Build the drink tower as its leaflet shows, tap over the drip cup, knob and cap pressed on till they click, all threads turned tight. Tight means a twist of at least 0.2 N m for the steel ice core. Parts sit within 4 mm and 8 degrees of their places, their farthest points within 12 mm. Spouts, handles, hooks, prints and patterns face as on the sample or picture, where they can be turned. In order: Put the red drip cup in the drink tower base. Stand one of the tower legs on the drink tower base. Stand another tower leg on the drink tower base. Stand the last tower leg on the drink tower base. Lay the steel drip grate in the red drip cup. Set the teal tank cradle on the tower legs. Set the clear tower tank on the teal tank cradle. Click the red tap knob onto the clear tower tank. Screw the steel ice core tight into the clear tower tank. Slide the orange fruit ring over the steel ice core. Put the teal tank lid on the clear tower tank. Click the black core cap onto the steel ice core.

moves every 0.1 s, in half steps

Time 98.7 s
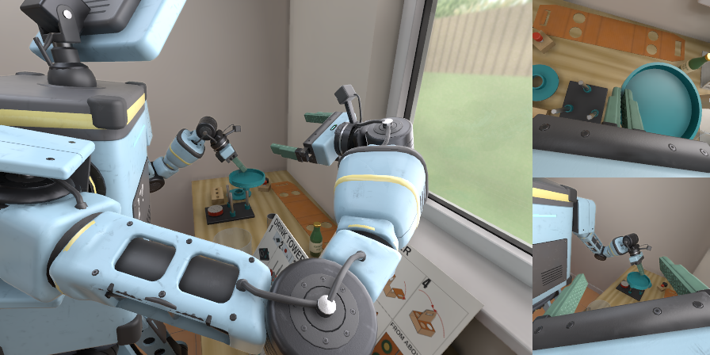C524 R508537395431506572564459565110e507560294 L473601497556581517528500404005e381605488

L505488502
hold
hold
hold
hold
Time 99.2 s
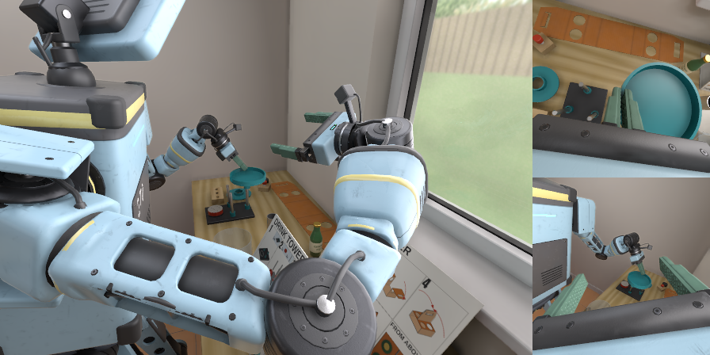C524 R508537395431506572564459565110e507560294 L473600498557581516528500404005e381603489

B500503502
B499508506
B499514511
L497500503 B498520515
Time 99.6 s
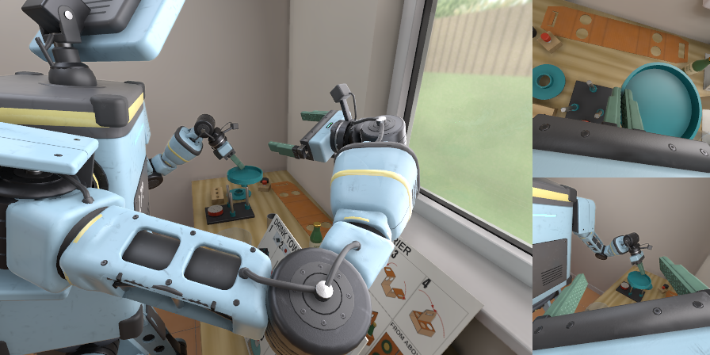C524 R506537401429506570562459567110e508560298 L469600503556581518530500405005e378603492

B498525519
B497529522
B497532524
B497534526
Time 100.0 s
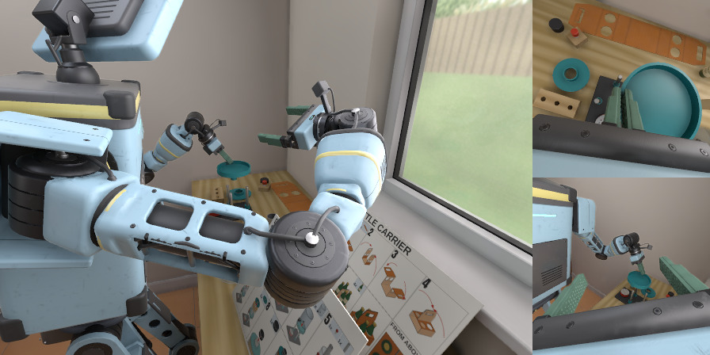C524 R499537420424506565557459571110e507560316 L454600519555581522536500407005e366603501

B496535527
B496535527
B497534527
B497533526
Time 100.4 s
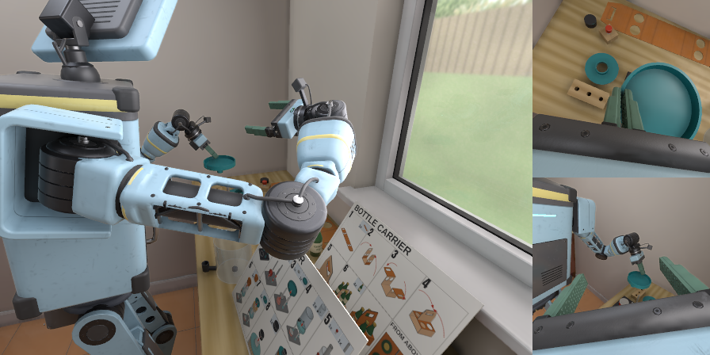C524 R488537441419507558551459575110e505560339 L436600536553581526544500410005e349603511

B497530523
B497527520
B498522517
B498517513
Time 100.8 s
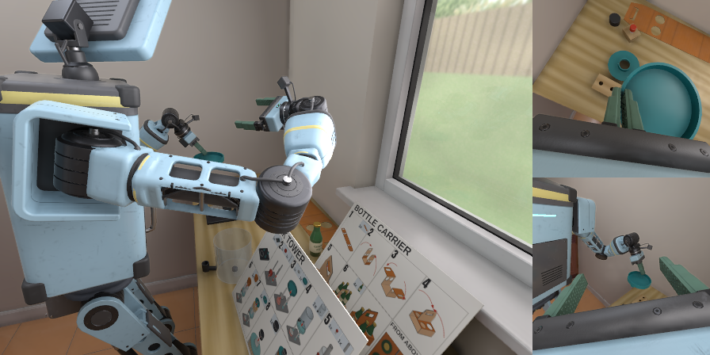C524 R479537456416507554547459578110e503560356 L422600548551581529549500413005e335603518

B499512509
B500506505
hold
hold
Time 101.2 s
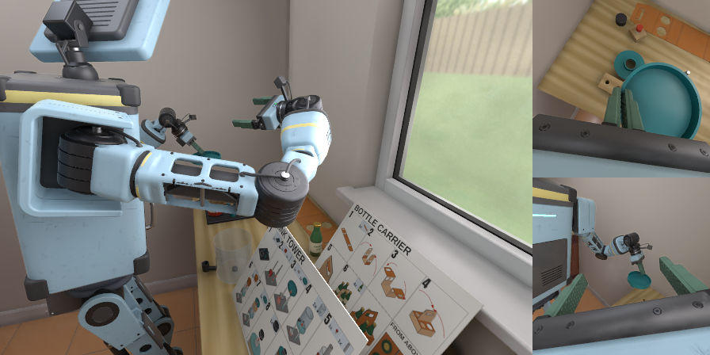C524 R478537459415507553546459579110e502560361 L419600550551581530550500414005e332603520

hold
hold
hold
hold
